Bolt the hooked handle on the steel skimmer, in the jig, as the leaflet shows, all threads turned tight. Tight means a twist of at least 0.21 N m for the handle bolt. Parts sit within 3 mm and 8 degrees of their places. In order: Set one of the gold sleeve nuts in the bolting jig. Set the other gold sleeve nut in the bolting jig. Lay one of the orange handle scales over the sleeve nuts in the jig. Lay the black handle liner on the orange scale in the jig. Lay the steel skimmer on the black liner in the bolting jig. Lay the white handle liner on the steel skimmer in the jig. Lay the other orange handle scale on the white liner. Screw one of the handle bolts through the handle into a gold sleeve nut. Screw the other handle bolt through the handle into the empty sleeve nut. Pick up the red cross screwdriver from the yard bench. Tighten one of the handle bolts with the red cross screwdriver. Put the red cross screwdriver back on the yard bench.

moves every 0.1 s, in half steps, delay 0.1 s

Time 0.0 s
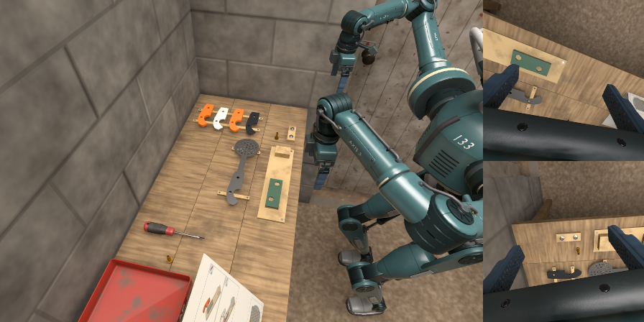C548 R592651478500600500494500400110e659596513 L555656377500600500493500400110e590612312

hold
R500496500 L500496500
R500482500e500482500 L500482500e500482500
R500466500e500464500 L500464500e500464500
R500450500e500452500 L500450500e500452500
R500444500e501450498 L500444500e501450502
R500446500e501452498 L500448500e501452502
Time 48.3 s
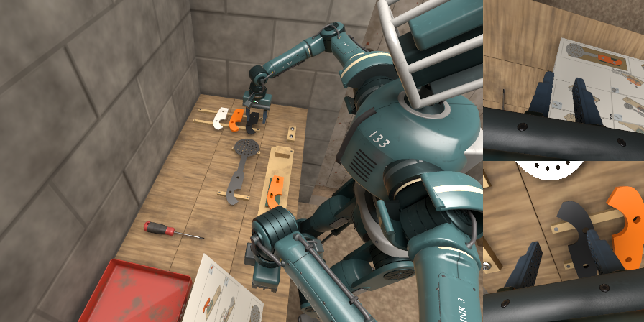C548 R521705494501600500403501525060e589621506 L517663307499600501480500402026e559603245

R491498549
R495500524
hold
R500500500
hold
R500502502
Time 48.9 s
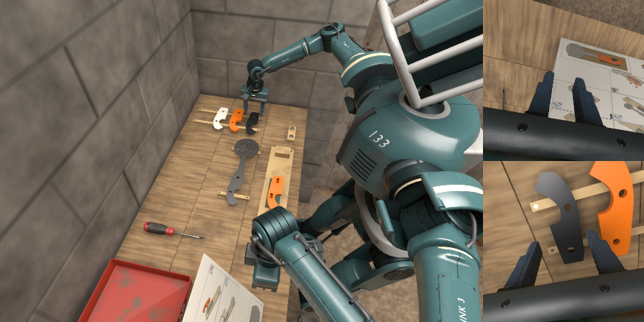C548 R519705501500600500403500525060e589621506 L517663307499600501480500402026e559603245

R499518504500498502500
R498536509
R498548509
R499548504
R500540500e483506498
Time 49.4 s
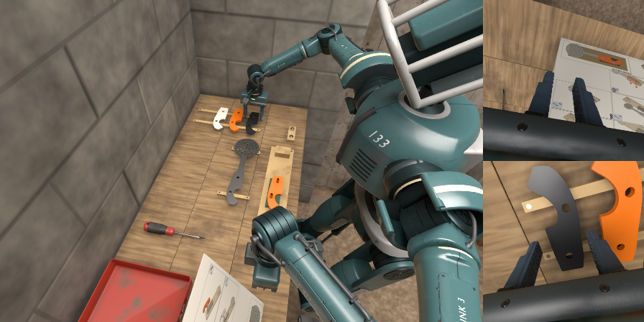C548 R519713503500600500403500524060e586624506 L517663307499600501480500402026e559603245

R500528500
R498512500
hold
hold
R500498500500500500476
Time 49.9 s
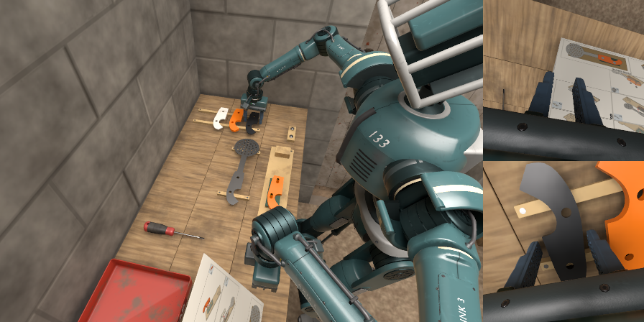C548 R519717503500600500403500524060e584624505 L517663307499600501480500402026e559603245

hold
hold
hold
hold
hold
R500478498
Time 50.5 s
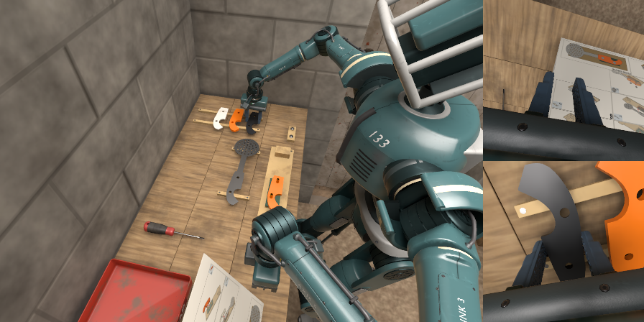C548 R519717503500600500403500524046e584624505 L517663307499600501480500402026e559603245

R501456494
R503446468
R506452441
R507470416
R509490401
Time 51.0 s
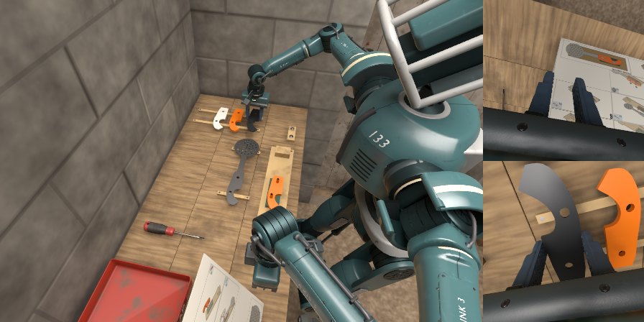C548 R520706492499600501403499524046e588621506 L517663307499600501480500402026e559603245

R511500392
R511500392498500499500
R510500395
R510500395
R510500395e450514487
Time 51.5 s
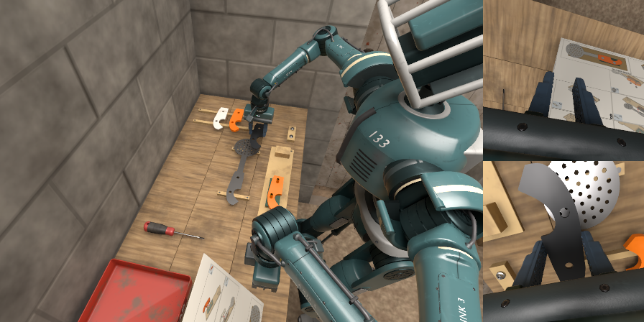C548 R522706464500600500403500524046e581625504 L517663307499600501480500402026e559603245

R512500394
R510498395
R512500394
R510500395
R510500397
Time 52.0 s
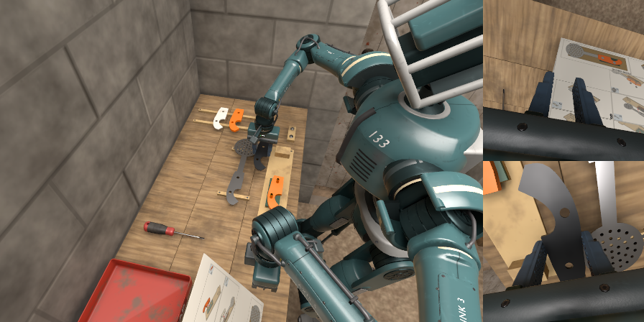C548 R525706437500600500403499524046e564631498 L517663307499600501480500402026e559603245

R510500395e422528449
R510500395
R509500399
R509500409
R506500429
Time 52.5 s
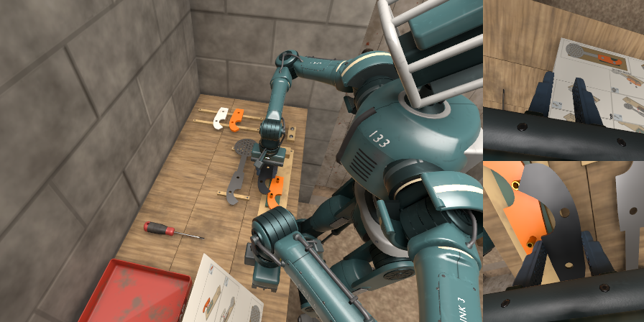C548 R527706411499600500403499524046e545639483 L517663307499600501480500402026e559603245

R505500453
R503500477
hold
hold
hold
R514500499
